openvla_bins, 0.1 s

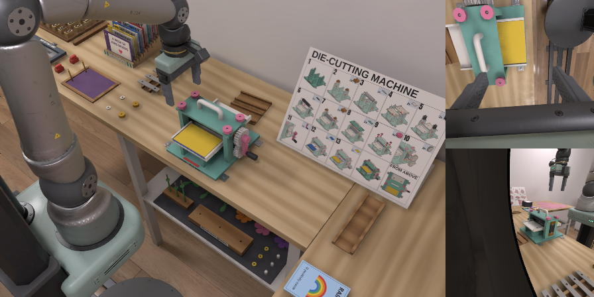R -99 -148 1080, 5 67 74, -62 60 -50, 90. Camera 981, -5 -67 -74

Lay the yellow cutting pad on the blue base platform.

done
